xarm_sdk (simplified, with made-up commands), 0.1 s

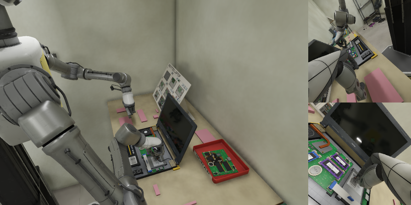R 464 -131 881, 8 -14 -99, 99 -12 10, 0, tips 18 45 133, 18 56 135, 7 47 75, -11 44 67. L 474 233 922, 0 0 -100, 22 98 0, 29, tips 15 -19 122, 16 -82 123, 7 -47 80, -11 -43 71. Base. Camera 153 -720 1602, 40 75 -52, 86 -50 -6
right.set_servo_cartesian([464.2, -130.8, 881.2, 174.2, 7.6, 82.4])
right.set_gripper_position(0)
right.move_thumb(17.7, 45.0, 133.3)
right.move_index(17.9, 56.0, 135.3)
right.move_middle(6.9, 47.2, 75.1)
right.move_ring(-10.9, 43.5, 66.9)
left.set_servo_cartesian([473.7, 232.7, 922.0, -180.0, -0.1, 167.2])
left.set_gripper_position(241)
left.move_thumb(14.5, -19.2, 122.3)
left.move_index(16.5, -82.4, 123.2)
left.move_middle(6.8, -47.1, 79.8)
left.move_ring(-10.8, -43.4, 71.2)
base.move(0.0, 0.0, 0.0)

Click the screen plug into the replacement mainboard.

right.set_servo_cartesian([464.1, -130.8, 881.2, 174.2, 7.6, 82.4])
right.set_gripper_position(4)
right.move_thumb(21.3, 75.6, 117.5)
right.move_index(24.9, 24.3, 117.8)
right.move_middle(6.9, 47.2, 72.1)
right.move_ring(-10.9, 44.0, 63.9)
left.set_servo_cartesian([473.8, 232.7, 922.0, -179.9, -0.1, 167.2])
left.set_gripper_position(243)
left.move_thumb(14.2, -19.5, 122.3)
left.move_index(16.1, -82.4, 123.1)
left.move_middle(6.9, -47.1, 79.6)
left.move_ring(-10.8, -43.4, 71.3)
base.move(0.1, 0.1, 0.0)
